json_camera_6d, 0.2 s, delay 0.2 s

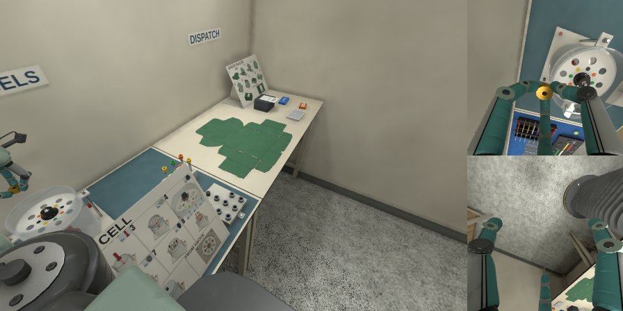R 543 215 60, 0 76 64, -84 -35 41, 142, tips 0 -82 147, 71 41 147, -71 41 147. L -623 93 550, -4 75 66, 97 -13 21, 21, tips 0 18 146, 17 -10 146, -16 -9 146. Base. Head 33 40. Camera 1503, 0 -76 -65
{"right": {"position": [0.543, 0.215, 0.060], "rotation": [-0.542, 0.541, -0.643, -0.841, -0.349, 0.414], "gripper": 0.142, "thumb": [0.000, -0.082, 0.147], "index": [0.071, 0.041, 0.147], "middle": [-0.071, 0.041, 0.147]}, "left": {"position": [-0.623, 0.093, 0.550], "rotation": [-0.241, -0.645, 0.725, 0.970, -0.130, 0.207], "gripper": 0.021, "thumb": [0.000, 0.018, 0.146], "index": [0.017, -0.010, 0.146], "middle": [-0.016, -0.009, 0.146]}, "base": [0.000, 0.000, 0.000], "head": [0.572, 0.700]}

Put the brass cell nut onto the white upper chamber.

{"right": {"position": [0.543, 0.215, 0.060], "rotation": [-0.542, 0.541, -0.643, -0.841, -0.350, 0.413], "gripper": 0.142, "thumb": [0.000, -0.082, 0.147], "index": [0.071, 0.041, 0.147], "middle": [-0.071, 0.041, 0.147]}, "left": {"position": [-0.561, 0.117, 0.534], "rotation": [-0.542, -0.545, 0.640, 0.840, -0.343, 0.419], "gripper": 0.007, "thumb": [0.000, 0.006, 0.140], "index": [0.000, 0.000, 0.137], "middle": [0.000, -0.001, 0.137]}, "base": [0.000, 0.000, 0.000], "head": [0.571, 0.700]}
